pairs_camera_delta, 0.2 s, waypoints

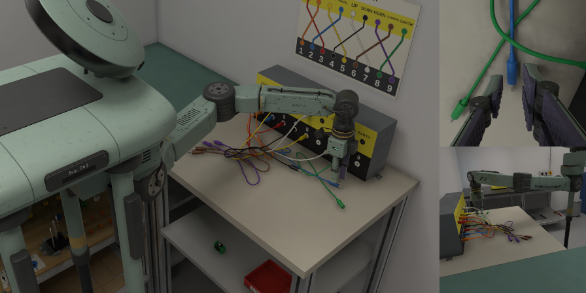R 361 88 1552, 1 84 55, 59 -45 67, 21. Base. Camera 997, 3 -82 -58

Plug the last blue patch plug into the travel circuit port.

position x=+0 y=+15 z=+10 rotation rx=+0.7 ry=-0.2 rz=+0.8 | base forward=+0 left=+0 turn_left=+0.0
